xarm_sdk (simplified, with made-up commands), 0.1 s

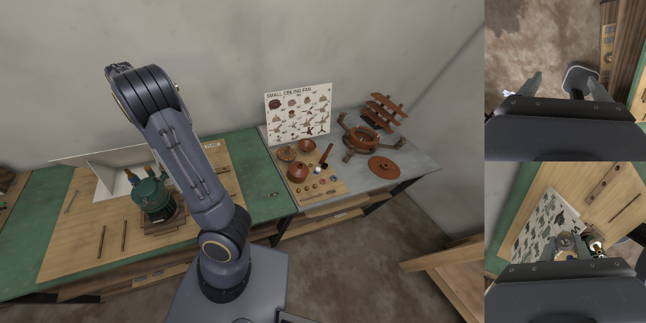R 460 -505 308, 0 -1 -100, -96 27 -1, 36. L 436 400 324, 0 -1 -100, 26 -96 1, 92. Base. Head -76 52. Camera -9 -74 792, 14 -60 -78, -97 -24 0
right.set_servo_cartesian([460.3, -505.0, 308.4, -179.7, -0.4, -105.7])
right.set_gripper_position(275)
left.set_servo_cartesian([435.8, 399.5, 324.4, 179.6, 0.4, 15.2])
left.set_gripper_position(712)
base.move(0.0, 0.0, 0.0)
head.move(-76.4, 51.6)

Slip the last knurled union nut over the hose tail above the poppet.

right.set_servo_cartesian([475.3, -455.9, 311.6, -180.4, -0.1, -90.7])
right.set_gripper_position(3)
left.set_servo_cartesian([435.9, 399.4, 324.4, 179.6, 0.4, 15.2])
base.move(0.1, 0.1, 0.0)
